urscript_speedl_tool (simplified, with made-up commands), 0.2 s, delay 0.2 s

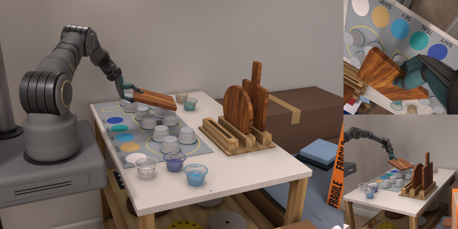R -125 476 1347, 96 27 4, -27 96 -5, 9, tips 12 28 105, 20 49 105, 6 50 105. Base. Camera 616, 0 38 92, 100 0 0

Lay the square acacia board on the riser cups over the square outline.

speedl(in_tool([-0.048, 0.041, 0.028, 0.37, -0.42, -0.06]), a=5)
rq_move(255)
set_thumb([0.000, 0.000, 0.000])
set_index([0.000, 0.000, 0.000])
set_middle([0.000, 0.000, 0.000])
set_base([0.000, 0.000, 0.00])
